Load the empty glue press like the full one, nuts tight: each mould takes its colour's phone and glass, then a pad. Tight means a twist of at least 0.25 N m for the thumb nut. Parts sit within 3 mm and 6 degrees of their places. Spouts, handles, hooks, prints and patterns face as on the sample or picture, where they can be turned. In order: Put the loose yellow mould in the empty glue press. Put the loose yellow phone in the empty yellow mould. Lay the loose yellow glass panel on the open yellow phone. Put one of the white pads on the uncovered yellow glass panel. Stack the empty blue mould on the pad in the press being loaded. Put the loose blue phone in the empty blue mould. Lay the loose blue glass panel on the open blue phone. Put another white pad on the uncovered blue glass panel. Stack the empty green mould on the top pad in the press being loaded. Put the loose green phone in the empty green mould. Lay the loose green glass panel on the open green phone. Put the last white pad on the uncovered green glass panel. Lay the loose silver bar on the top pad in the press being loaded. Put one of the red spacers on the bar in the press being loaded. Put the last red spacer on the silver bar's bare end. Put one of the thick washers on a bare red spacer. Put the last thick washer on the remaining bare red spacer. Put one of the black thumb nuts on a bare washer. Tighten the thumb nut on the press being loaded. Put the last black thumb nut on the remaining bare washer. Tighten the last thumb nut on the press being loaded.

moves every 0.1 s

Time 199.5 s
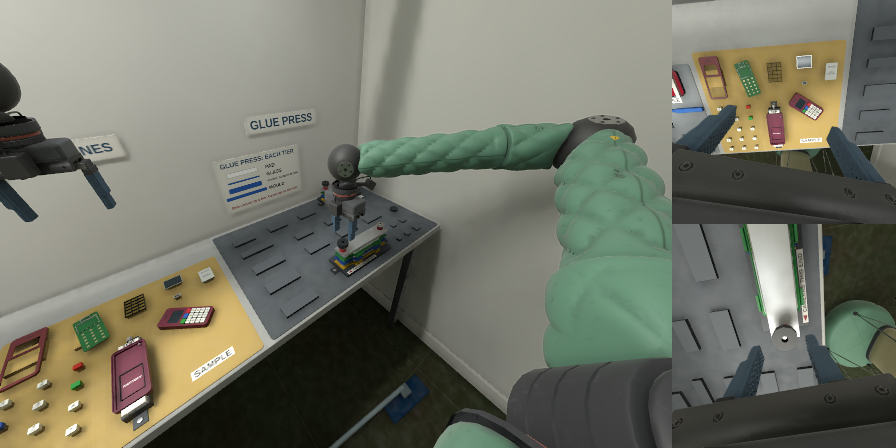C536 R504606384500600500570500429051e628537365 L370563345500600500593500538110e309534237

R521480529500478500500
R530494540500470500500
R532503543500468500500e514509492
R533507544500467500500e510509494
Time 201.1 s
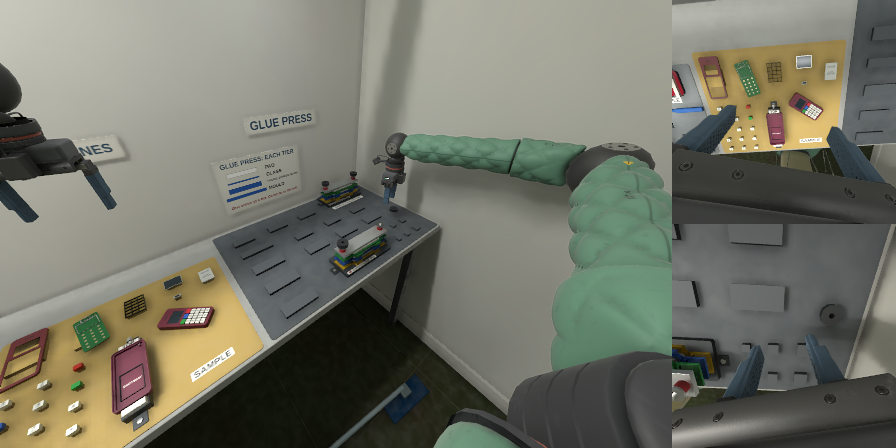C536 R554619454500600499552501586051e638548359 L370564345500600500593500538110e309534237

R529513541501468500500e482506515
R525518535501472500500
R519524526501479499500
R510523514501488499500
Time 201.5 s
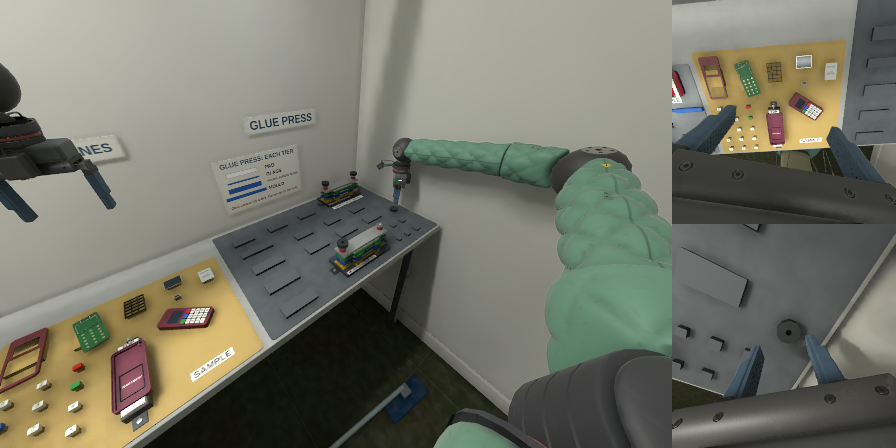C536 R564628468500600499518501598051e634551362 L370563345500600500593500538110e309534237

R503518505
R499508500501499500500
R499502498
hold
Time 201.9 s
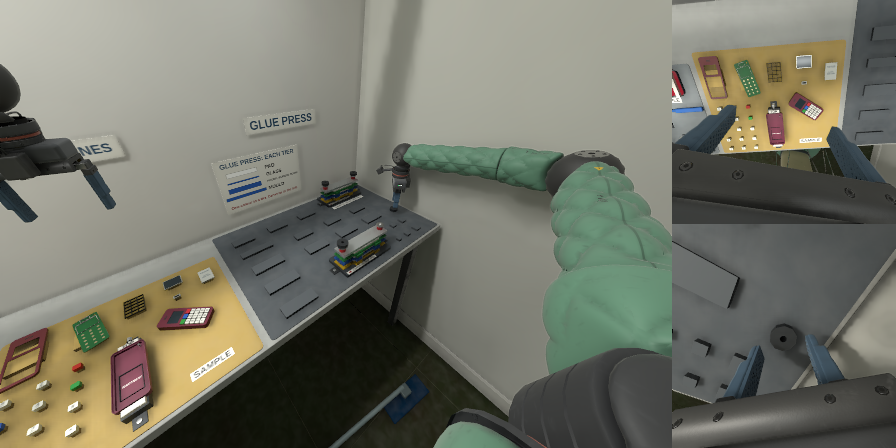C536 R564632468500600500516500599051e633554363 L370563345500600500593500538110e309534236

hold
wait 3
R498497499
hold
hold
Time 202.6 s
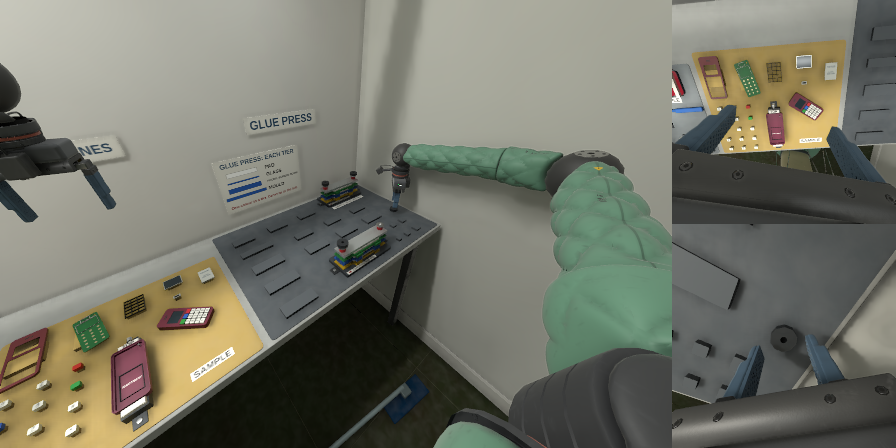C536 R564632468500600500516500599051e633554363 L370563345500600500593500538110e309534237

hold
R500503498
R500508498
R500512498
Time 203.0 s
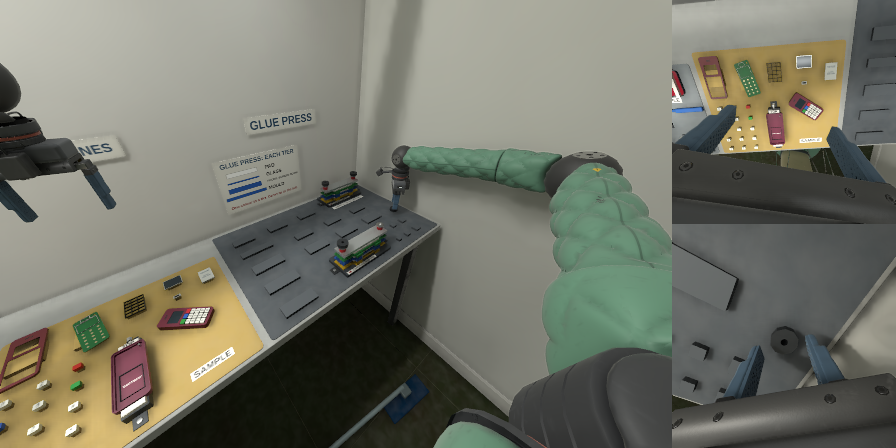C536 R564634468500600500516500599051e633554363 L370563345500600500593500538110e309534237

R500513499e491504506
R500511499
R499506499
R499503499
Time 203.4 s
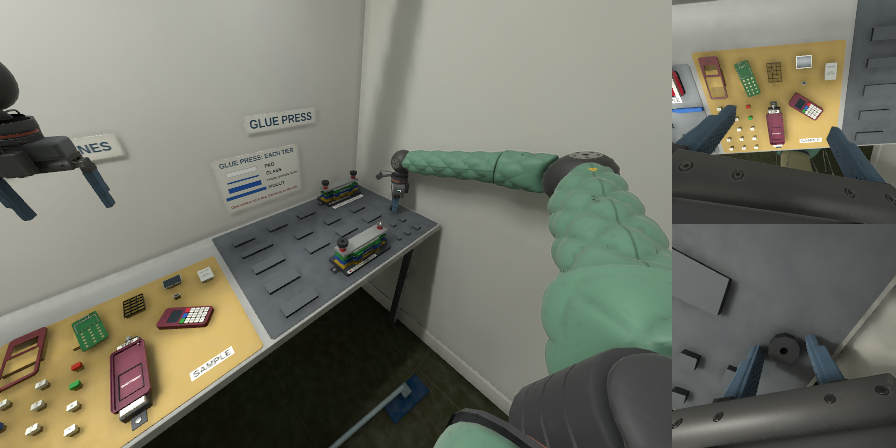C536 R564638468500600500516500599051e632554364 L370563345500600500593500537110e309534237

R500502498
R500501499
R500500499
hold
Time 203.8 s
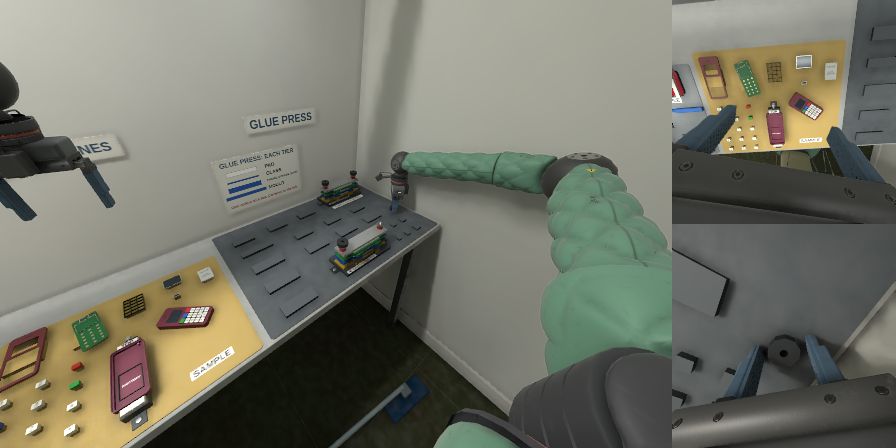C536 R564640468500600500516500599051e632555364 L370563345500600500593500538110e309534237

R500498498500500500478
hold
hold
hold
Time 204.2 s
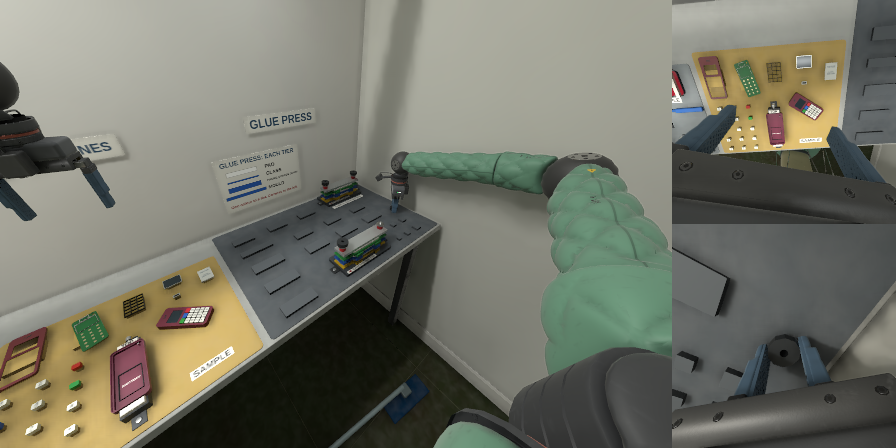C536 R564640468500600500516500599035e632555364 L370563345500600500593500538110e309534237

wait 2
R499489499
R499478499
R499463497500498500500
R498454493500493500500e499486500
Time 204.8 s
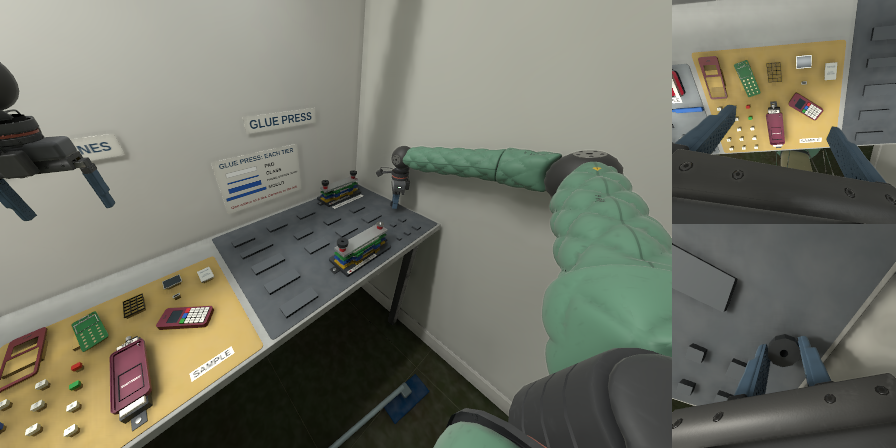C536 R564632468500600500515500599035e633553363 L370563345500600500593500538110e309534236

R492457481500478500500e503486497
R485465469500463500500e506490495
R482478462500454500500e508496493
R481483460500452500500
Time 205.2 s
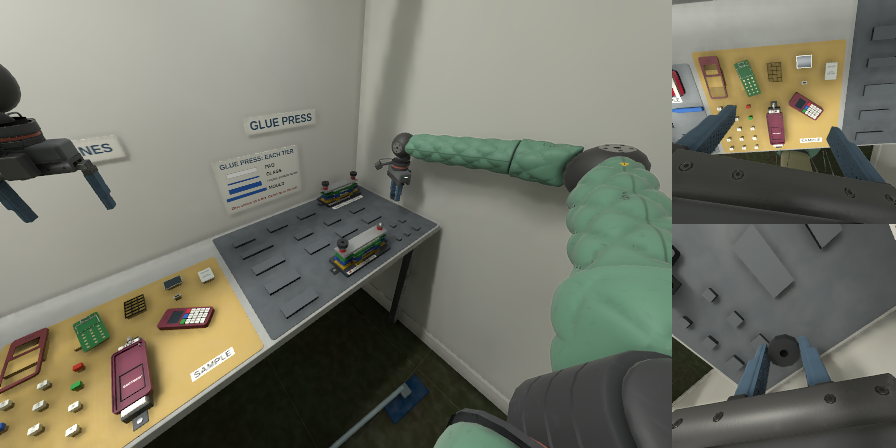C536 R559619458500600500470500595035e638549359 L370563345500600500593500538110e309534237

R482486461500452500500
R482486460499451500500
R482487460499452500500e503496497
R481486460500452500500
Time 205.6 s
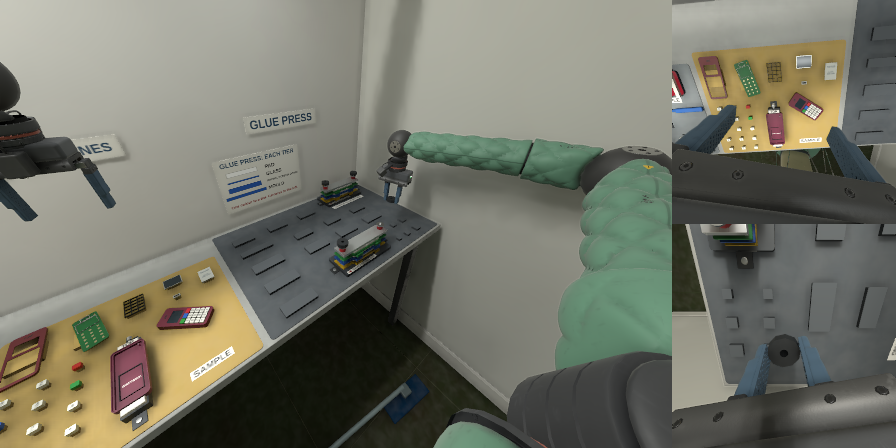C536 R551613441500600500415500553035e643548354 L370563345500600500593500537110e309534237

R482485461500453500500
R482486460500451500500
R482488461499452500500e501497499
R482489460499452500500e500497500
